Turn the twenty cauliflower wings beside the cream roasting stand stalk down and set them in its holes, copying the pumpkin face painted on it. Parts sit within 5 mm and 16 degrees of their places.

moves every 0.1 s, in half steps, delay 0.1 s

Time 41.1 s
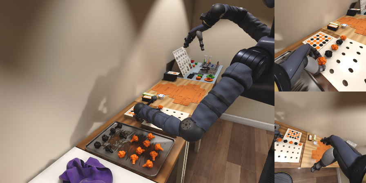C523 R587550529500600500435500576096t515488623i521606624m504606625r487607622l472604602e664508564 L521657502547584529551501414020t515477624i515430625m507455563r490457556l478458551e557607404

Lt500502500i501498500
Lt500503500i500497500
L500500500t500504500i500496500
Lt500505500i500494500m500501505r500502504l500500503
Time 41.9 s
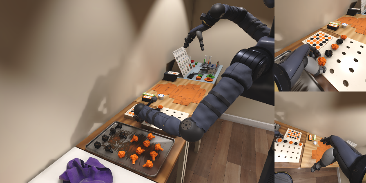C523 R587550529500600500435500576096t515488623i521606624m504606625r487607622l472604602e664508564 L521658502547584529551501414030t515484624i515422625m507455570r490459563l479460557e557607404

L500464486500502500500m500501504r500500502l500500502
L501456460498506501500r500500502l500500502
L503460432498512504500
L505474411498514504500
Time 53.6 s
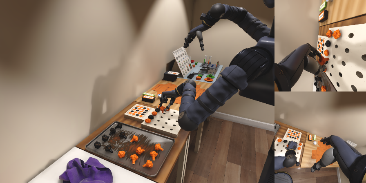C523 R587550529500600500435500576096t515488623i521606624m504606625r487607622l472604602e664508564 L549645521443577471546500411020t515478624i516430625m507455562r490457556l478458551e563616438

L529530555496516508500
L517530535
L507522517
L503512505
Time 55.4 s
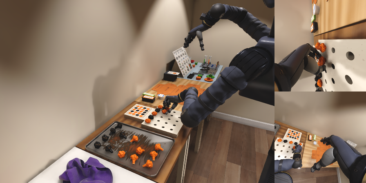C523 R587550529500600500435500576096t515488623i521606624m504606625r487607622l472604602e664508564 L553657530438573472539498408021t515478625i515429625m507455562r490457556l478458551e568618444

Lt500503500i500497500
Lt500504500i500496500
Lt500505500i500495500m500501505r500502504l501502502
Lm500501506r500501504l501502506
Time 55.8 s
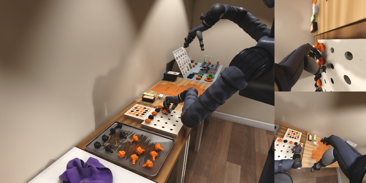C523 R587550529500600500435500576096t515488623i521606624m504606625r487607622l472604602e664508564 L553658530438573472539498408027t515482625i515425625m507455563r490457556l478458551e569618444

Lm500500506r500502507l500501504
L496490498m500500506l500501503
L489468495m500500505r500500504l500500502
L472450488500502500500m500501504r500500502
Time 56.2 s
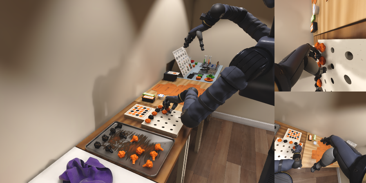C523 R587550529500600500435500576096t515488623i521606624m504606625r487607622l472604602e664508564 L552656530438574472539499408031t515485625i515422625m507456571r490460563l478461556e567618444

L444446473498504501500r500500502l501500502e452474470
L416452461498506501500m500500501r500500502e440464449
L397464451500508503500r500500502l500500502e440460432
L386478446500508503500l500500502e445456422
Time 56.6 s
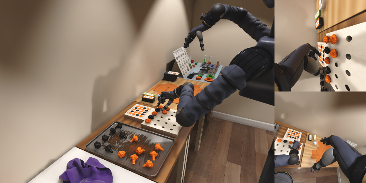C523 R587550529500600500435500576096t515488623i521606624m504606625r487607622l472604602e664508564 L535644522436573475535498406031t515485625i515422625m507456574r490459565l479461559e556611433

L385490444500510503500e452454421
L386498446501510504500e459452424
L386506446501510504500
L383512445501508502500
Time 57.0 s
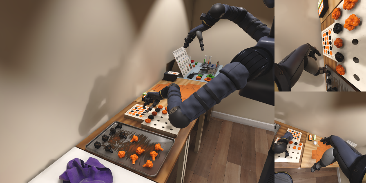C523 R587550529500600500435500576096t515488623i521606624m504606625r487607622l472604602e664508564 L513643512433571479529499404031t515485625i515422625m507456574r490459566l478461560e547601417

L386520446501508502500
L393526448501508502500
L408530457500506503500
L429530469
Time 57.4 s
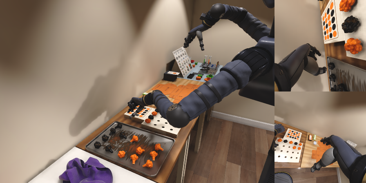C523 R587550529500600500435500576096t515488623i521606624m504606625r487607622l472604602e664508564 L489648500431570483524500403031t515485625i515422625m507456574r490459566l478461560e544594409

L453528479
L474524487
L489518495
L497510500
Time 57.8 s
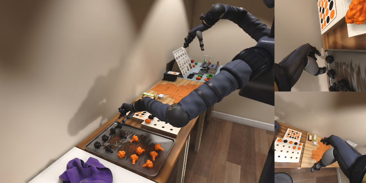C523 R587550529500600500435500576096t515488623i521606624m504606625r487607622l472604602e664508564 L480654496430570483523499403031t515485625i515422625m507456574r490459566l478461560e544595409

hold
hold
hold
L500516500
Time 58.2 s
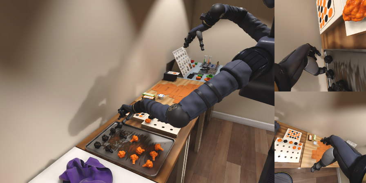C523 R587550529500600500435500576096t515488623i521606624m504606625r487607622l472604602e664508564 L480655496430570483523500403031t515485625i515422625m507456574r490459566l478461560e544595409

L500532500
L503536500
L503528500t500495500i500504500
L500518500t500487500i500512500
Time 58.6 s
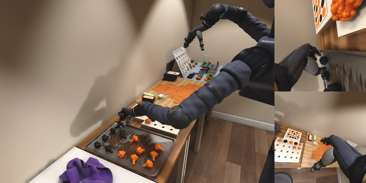C523 R587550529500600500435500576096t515488623i521606624m504606625r487607622l472604602e664508564 L480661496430570483523500403030t515484625i515423625m507456574r490459566l478461560e546598411

L500510500
Lt500498500i500502500
Lt501496499i501504499m500500499r500500498l501500498
Lt501493498i501507498m500500497r500500497
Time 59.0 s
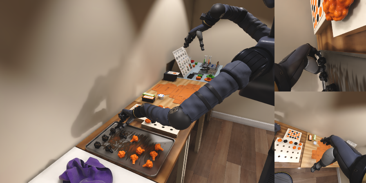C523 R587550529500600500435500576096t515488623i521606624m504606625r487607622l472604602e664508564 L480663496430570483523500403021t515478625i515428625m507456573r490459565l479461559e547599412

Ll501500497
L500496500502498499500t501491499i500508499m500500497r500500497l501500497
L507474503t501494499i500505499m500500497r500500497e490482492
L516450506503500493500t501495499m500500497l500500498
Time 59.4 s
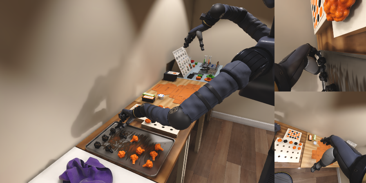C523 R587550529500600500435500576096t515488623i521606624m504606625r487607622l472604602e664508564 L481661497431570483524500403020t515477625i515429625m507456570r490460562l479461556e546598411

L542432514505500477500i501505499m500500497r500499498l500499498
L571428524511498456500m500500499l500499499
L593432532515498441500
L610446538516498432500
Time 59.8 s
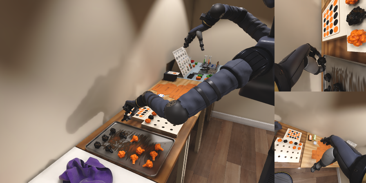C523 R587550529500600500435500576096t515488623i521606624m504606625r487607622l472604602e664508564 L495647501453588489525501403020t515478624i515429625m507456567r490459560l479460554e541588407

L619464541518498431500t500493499i501506499
L620478542519498430500t500492499i501507499m500500499r500499498l500500499
L620492542520498427500t500491499i501508499m500499498l500499498
L619504541519500430500t500491498i501509498m500500497r500499497
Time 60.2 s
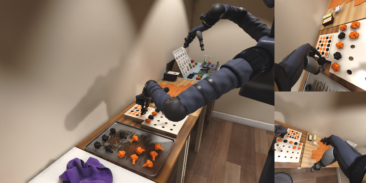C523 R587550529500600500435500576096t515488623i521606624m504606625r487607622l472604602e664508564 L526643512509600503527501404020t515477624i515429625m507456566r490458559l478459553e540587408

L607516537515500445500m500500497l500499498
L588524531511498460500m500499497r500499498
L565530523507498478500
L541532513
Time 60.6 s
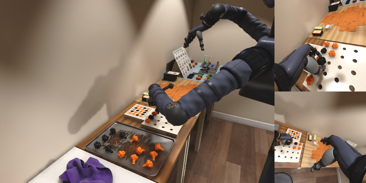C523 R587550529500600500435500576096t515488623i521606624m504606625r487607622l472604602e664508564 L543647518532594510527501404020t515477624i515430625m507455563r490457557l478458552e544594411

L519524506
L507514503
hold
L500502500
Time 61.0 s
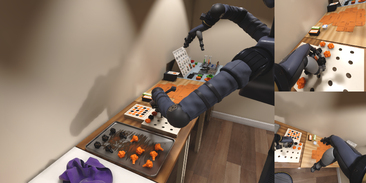C523 R587550529500600500435500576096t515488623i521606624m504606625r487607622l472604602e664508564 L546651519533594511527501404020t515477624i515430625m507455563r490457557l478458552e545596411

hold
L500500500
L500502500
L500510500
L500516500499502498500
L500520500
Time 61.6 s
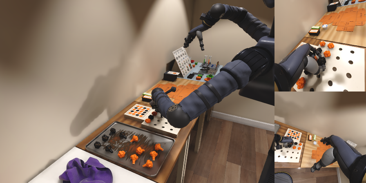C523 R587550529500600500435500576096t515488623i521606624m504606625r487607622l472604602e664508564 L545652519533594510527501404020t515477624i515430625m507455563r490457557l478458552e546597412

L501518502500500500500
L500518500
L502514499t501493499i501506499
L502510499t500498500i500502500
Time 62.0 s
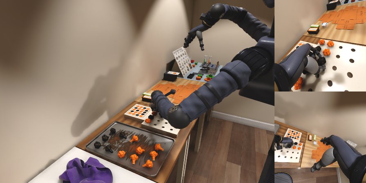C523 R587550529500600500435500576096t515488623i521606624m504606625r487607622l472604602e664508564 L545656519533594510527501404020t515477624i515430625m507455563r490457557l478458552e546598413

L500506500t500501500i500499500
L500504500t500502500i500498500
Lt500503500i500497500
Lt500504500i500496500
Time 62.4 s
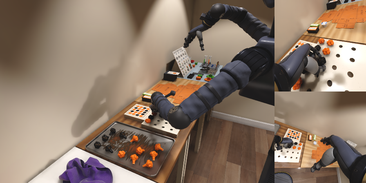C523 R587550529500600500435500576096t515488623i521606624m504606625r487607622l472604602e664508564 L546657519533594510527501404024t515480624i515427625m507455563r490457557l478458552e547599413

Lt500505500i500496500m500501505r500501502l500501501
Li500496500m500502507r500503504l501502505
L500498500m500502507r500502506l500501504
L493484490m499500506r500501504l500501503
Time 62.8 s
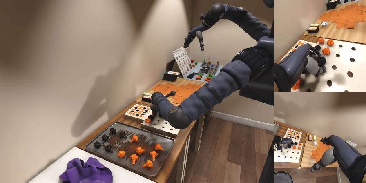C523 R587550529500600500435500576096t515488623i521606624m504606625r487607622l472604602e664508564 L546657519533594510527501404030t515484624i515422625m507457569r490460560l478460555e547599413

L484464477500498500500m499500505l500500502
L464458449502482499500r500500502
L446464420503464498500m500500502l501500502
L436476398506444498500r500500502
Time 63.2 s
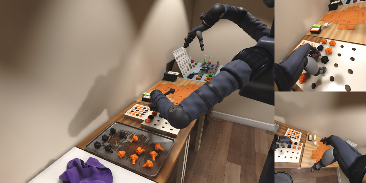C523 R587550529500600500435500576096t515488623i521606624m504606625r487607622l472604602e664508564 L538650509532594515540502408030t515485624i515422625m506457574r490459563l478460557e545591401

L430484388509432499500r500500502l500500502
L434490392510432498500
L439494403510436498500r500500502
L442498411507438500500l501501501e532470438
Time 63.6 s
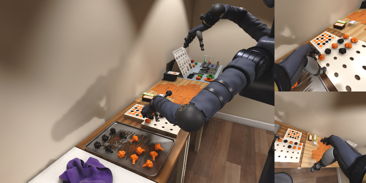C523 R587550528500600500435500576096t515488623i521606624m504606625r487607622l472604602e664508564 L524647486520591535578506438031t515485624i515422625m506456574r490460565l478460559e551580380

L442502411507440503500
L442504411508438504500
L437508400508432504500
L429510389508426504500
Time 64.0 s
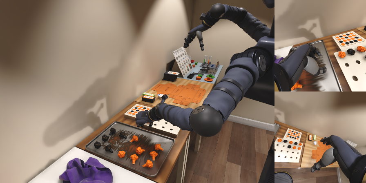C523 R587550529500600500435500576096t515488623i521606624m504606625r487607622l472604602e664508564 L512647470503589545596510473031t515485624i515422625m506456574r490460566l479461560e563582369

L427514383506424505500e591576483
L428520384506424508500e580578502
L436522398505442507500
L443524413502464503500
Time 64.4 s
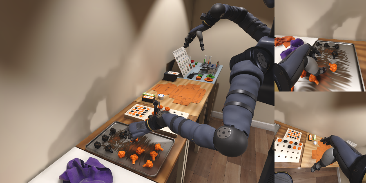C523 R588550529500600500435500576096t515488623i521606624m504606625r487607622l472604602e664508564 L494650444473586543594515529031t515485624i515422625m506456574r490460566l479461560e578595367

L456522433498482501500
L469520453
L483514473
L492510486500500500500
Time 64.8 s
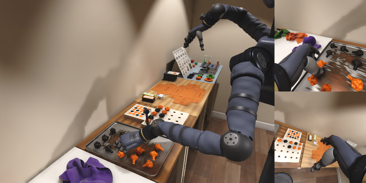C523 R587550529500600500435500576096t515488623i521606624m504606625r487607622l472604602e664508564 L487653433469586541592516536031t515485624i515422625m506456574r490460566l479461560e580596367

L497506495
Le497496500
hold
hold
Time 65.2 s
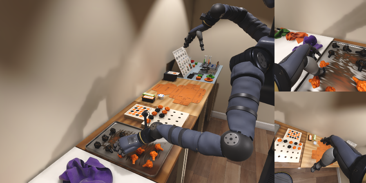C523 R587550529500600500435500576096t515488623i521606624m504606625r487607622l472604602e664508564 L486654432469586541592516536031t515485624i515422625m506456574r490460566l479461560e579596367

L501518502
L501532502500498500500
L501536502
L501530502t500496500i500504500
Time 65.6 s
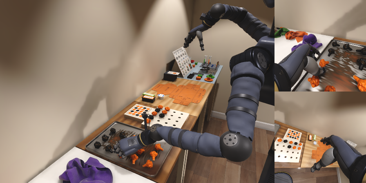C523 R587550529500600500435500576096t515488623i521606624m504606625r487607622l472604602e664508564 L486659433469586540592516537031t515485624i515422625m506456574r490460566l479461560e581600369

L500518500t500488500i500512500
L499508498t500488500
L500502500t500499500i500502500
Lt500497499i500504499m500500499r500500498l500499499
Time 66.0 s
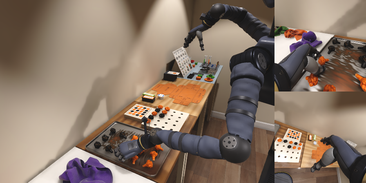C523 R587550529500600500435500576096t515488623i521606624m504606625r487607622l472604602e664508564 L486662433469586540592516537020t515477625i515429626m506456574r490460566l479461560e581601371

Lt501494498i501507498m500500497r500500497l500500497
Ll501500497
L501496502t501492498i501509498m500500497r500500497l501500497
L506476508t500492499m500500497r500500497l501500497e492484489
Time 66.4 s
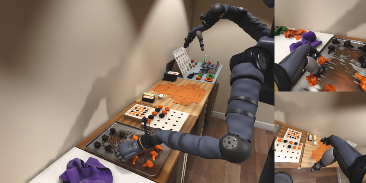C523 R587550529500600500435500576096t515488623i521606624m504606625r487607622l472604602e664508564 L486662433469586540592516537019t515477624i515430625m506456572r490460564l479461557e581601371

L513452518496504498500m500500497
L527438542485520493500m500500497r500500497l500500498
L541436569472536488500
L556446590459550487500m500500497r499500497l500500498e403404505
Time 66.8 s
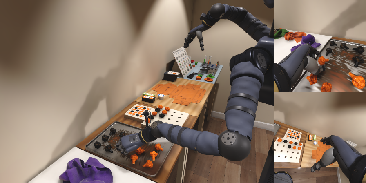C523 R587550529500600500435500576096t515488623i521606624m504606625r487607622l472604602e664508564 L491652439475590537595515527019t515477624i515430625m506456568r491460560l479461554e572590367

L565458603453560489500e393406529
L568470604449564494500m500500497r500499498l500499498e419460548
L570476602448564500500e458534562
L575482606449564507500m500499498r500499499e474570574
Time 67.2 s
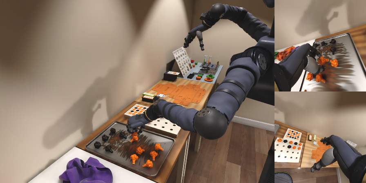C523 R587550529500600500435500576096t515488623i521606624m504606625r487607622l472604602e664508564 L505645459491599509597511479019t515477624i515430625m506456565r490460558l479460552e556583376

L576486608452564515500
L577494605455566519500m500499499r499499499l500499499
L577500605458566524500
L577508602463566531500
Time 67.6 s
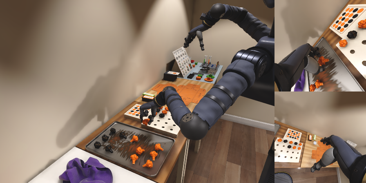C523 R587550529500600500435500576096t515488623i521606624m504606625r487607622l472604602e664508564 L521642481477595480575505434019t515477624i515430625m506455563r490459557l479459551e552598396

L575514596467562533500r500499499l500499500
L568520586477546526500
L559524573488530518500
L544528555494516509500
